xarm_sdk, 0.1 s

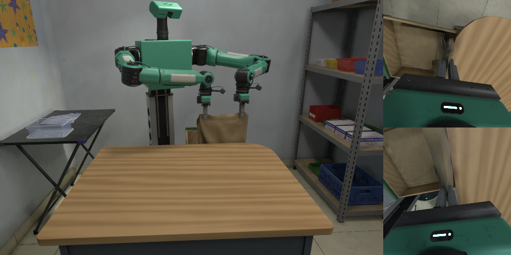R 492 101 947, -1 -1 -100, 93 -36 0, 7. L 557 288 954, 0 0 -100, 95 -32 0, 7. Base. Camera 1743 -446 1347, -89 33 -32, 36 93 -2
right.set_servo_cartesian([492.3, 101.3, 947.2, -179.7, 0.5, 69.1])
right.set_gripper_position(51)
left.set_servo_cartesian([557.5, 288.1, 953.6, -180.0, 0.1, 71.4])
left.set_gripper_position(57)
base.move(0.0, 0.0, 0.0)

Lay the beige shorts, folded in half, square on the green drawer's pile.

right.set_servo_cartesian([501.5, 98.1, 937.1, -179.8, 0.5, 69.2])
right.set_gripper_position(44)
left.set_servo_cartesian([567.1, 285.8, 944.3, -180.2, 0.0, 71.5])
left.set_gripper_position(56)
